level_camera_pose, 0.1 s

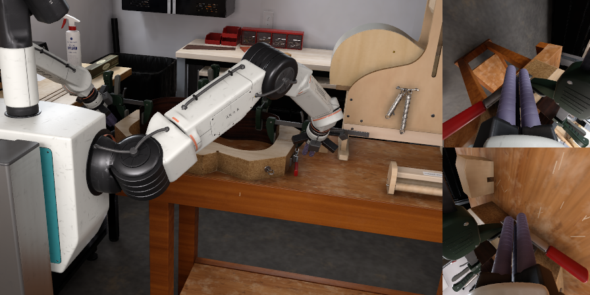R 318 664 1594, -3 78 63, 75 43 -50, 10. L -372 669 1812, 38 78 50, 27 -61 75, 10. Camera 712, 2 38 92, 100 -4 0
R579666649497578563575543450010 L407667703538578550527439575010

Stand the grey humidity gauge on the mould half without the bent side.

R578656642496579561577541451009 L402659698538578550527439575009
